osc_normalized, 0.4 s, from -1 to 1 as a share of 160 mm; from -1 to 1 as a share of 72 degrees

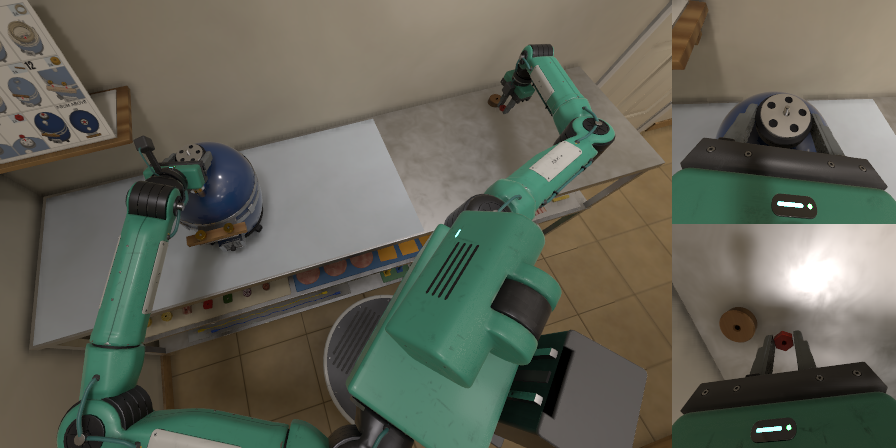R 128 -941 49, 0 0 -100, -78 62 0, 27. L 720 -58 319, 51 -69 -51, -80 -59 -1, 73. Base. Camera 173 135 940, 23 -34 -91, -84 -54 -1

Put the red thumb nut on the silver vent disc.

[0.297, 0.429, 0.287, -0.003, 0.001, 0.137, 1.00, -0.001, 0.002, 0.001, 0.000, 0.000, 0.000, -0.14, 0.000, 0.000, 0.000]
